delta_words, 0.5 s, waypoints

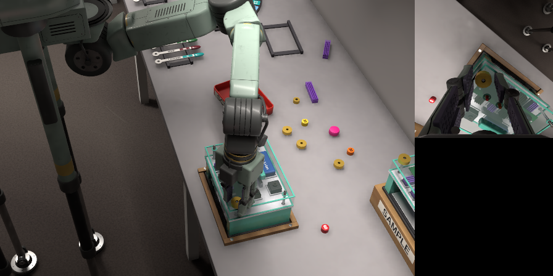R 66 1009 770, 0 100 0, -80 0 60, 33. Base. Camera 1135, 0 73 68, 100 0 0

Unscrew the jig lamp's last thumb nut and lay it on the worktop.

R right 0 cw 39 open 1 B500500500
